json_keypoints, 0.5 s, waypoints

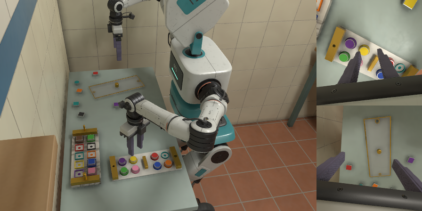R 373 -346 201, 0 0 -100, 0 100 0, 128. L 375 247 66, 0 0 -100, -79 -61 0, 44. Base. Camera 515 1070 1014, -20 -74 -64, -97 23 5
{"right": {"points": [372.5, -346.0, 321.2, 372.5, -420.1, 201.2, 372.7, -272.1, 201.1]}, "left": {"points": [375.7, 246.9, 186.2, 350.2, 227.4, 66.3, 400.7, 266.3, 66.1]}, "base": [0.0, 0.0, 0.000]}

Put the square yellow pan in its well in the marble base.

{"right": {"points": [372.4, -346.0, 321.4, 372.4, -420.0, 201.4, 372.6, -272.0, 201.4]}, "left": {"points": [345.7, 80.1, 169.1, 313.9, 78.2, 49.0, 377.6, 81.8, 49.1]}, "base": [-0.1, 0.0, 0.000]}
